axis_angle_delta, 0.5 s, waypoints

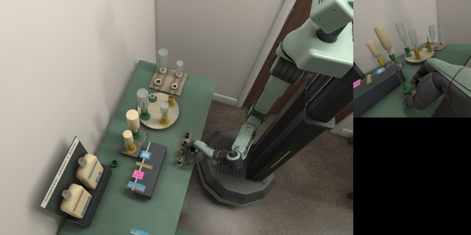R 394 299 56, 65 41 -65, 54 -84 0, 23, tips 20 27 149, 20 84 150, 8 53 90, -14 48 79. Base. Camera 375 775 1361, 7 -46 -88, -97 -25 5

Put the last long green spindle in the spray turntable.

position: 1.4 0.9 -0.9; rotation: 0.46 -0.18 0.87 0.1; gripper: 1.0; thumb: 0.0 0.8 0.0; index: 0.2 -1.2 0.0; middle: 0.0 0.0 0.0; ring: 0.0 0.0 0.0
base: 0.0 0.0 0.0
